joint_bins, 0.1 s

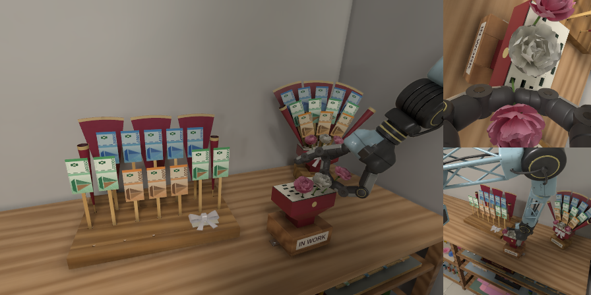R joints 76 72 32 112 32 6 -111, 549 -309 191, 45 33 -83, 84 17 52, 0, tips 0 -14 157, 30 95 176, 0 6 159, -30 94 176. Torso joints 822. Base. Camera 188 232 490, 82 -47 -33, -49 -87 3

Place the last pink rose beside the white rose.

128 129 128 128 128 127 128 0 128 128 128 128 128 128 128 128 128 128 128 128 128 128 128 128
